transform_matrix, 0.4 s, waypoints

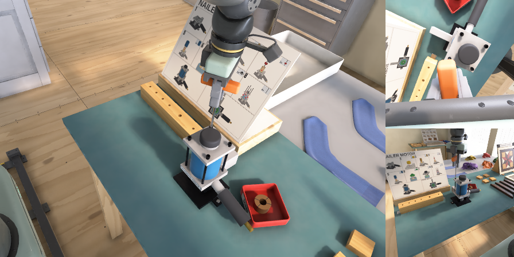R 569 -21 1092, -1 0 -100, -87 -50 0, 19. Camera 200 -342 1474, 49 51 -71, 78 -62 9
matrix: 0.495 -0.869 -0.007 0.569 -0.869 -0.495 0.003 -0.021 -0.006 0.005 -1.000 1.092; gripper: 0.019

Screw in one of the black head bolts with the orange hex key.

matrix: -0.386 -0.922 0.002 0.569 -0.922 0.386 0.002 -0.020 -0.003 -0.001 -1.000 1.091; gripper: 0.000
